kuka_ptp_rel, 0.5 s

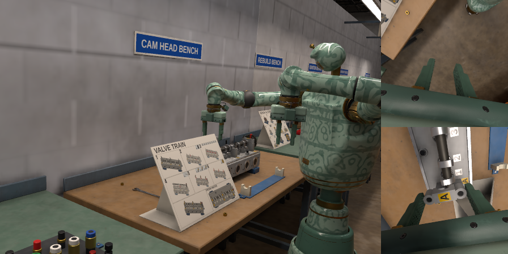R joints 89 16 -75 64 -144 124 135, 576 -113 233, -2 0 -100, -74 67 1, 73. L joints 128 66 -112 106 -114 115 -105, 433 363 316, 0 0 -100, -97 26 0, 36. Torso joints 369. Base. Camera 943 1445 534, -16 -97 -16, -99 15 6

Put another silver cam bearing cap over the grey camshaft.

R: PTP_REL {A1 0.39, A2 -5.75, A3 -2.21, A4 -8.47, A5 2.11, A6 -4.30, A7 2.14}
R: GRIP(63.1)
L: PTP_REL {A1 -0.01, A2 0.04, A3 -0.03, A4 -0.11, A5 0.00, A6 -0.01, A7 -0.14}
